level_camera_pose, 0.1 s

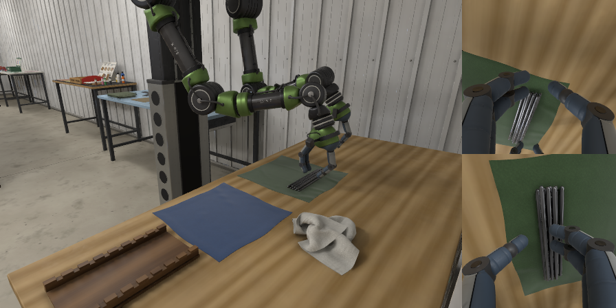R 256 361 842, -15 98 13, -71 -20 67, 27, tips 0 -23 145, 12 21 147, -12 21 147. L 368 326 1013, -2 100 2, 86 3 -51, 23, tips 0 20 145, 12 -20 146, -12 -20 146. Base. Camera 1279, 0 34 94, 100 1 0
R564590460485598513429480567027t500500500i500500500m500500500 L592581503498600502586503449023t500500500i500500500m500500500 B500500500

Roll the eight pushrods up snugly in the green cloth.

R563591455491599509428487568027 L590587489497600503579504439027t500503501i500498500m500498500
